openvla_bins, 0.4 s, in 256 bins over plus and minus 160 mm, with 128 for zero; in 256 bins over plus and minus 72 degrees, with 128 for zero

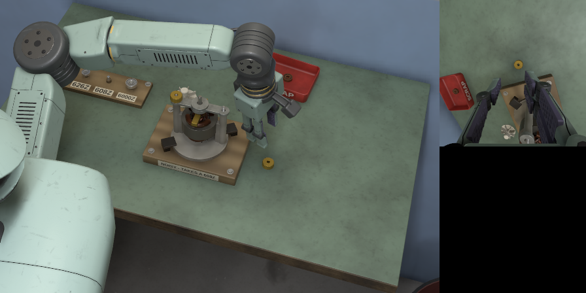R 88 -37 1382, 13 50 85, -61 72 -33, 40. Base. Camera 1166, 3 -63 -78

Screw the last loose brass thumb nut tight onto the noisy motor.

138 153 156 114 99 111 85 128 128 128
